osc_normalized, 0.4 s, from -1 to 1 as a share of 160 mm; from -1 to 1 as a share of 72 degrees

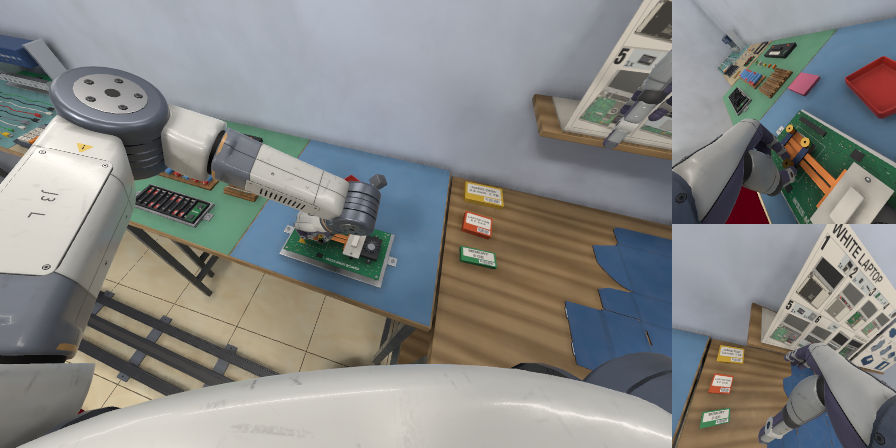R 410 -450 365, 0 0 -100, 62 -79 0, 96, tips 15 -12 123, 21 106 124, 4 106 125, -13 107 122, -28 104 102. L 457 1 61, 0 0 -100, -69 -72 0, 3, tips 17 -33 124, 16 -59 126, 7 -45 63, -10 -43 56, -22 -41 51. Base. Head -5 54. Camera 123 -7 564, 59 -5 -81, -9 -100 0

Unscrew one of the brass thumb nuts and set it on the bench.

[0.000, 0.000, 0.000, 0.000, 0.000, 0.000, -1.00, 0.000, 0.000, 0.000, 0.000, 0.000, 0.000, 0.000, 0.000, 0.000, 0.000, 0.000, 0.000, 0.000, 0.000, 0.000, -0.001, 0.003, 0.003, -0.003, 0.004, 0.260, 0.87, -0.004, 0.072, 0.018, -0.010, -0.083, 0.023, 0.000, 0.000, 0.000, 0.000, 0.000, 0.000, 0.000, 0.000, 0.000, 0.000, 0.000, 0.000, 0.000, 0.000]
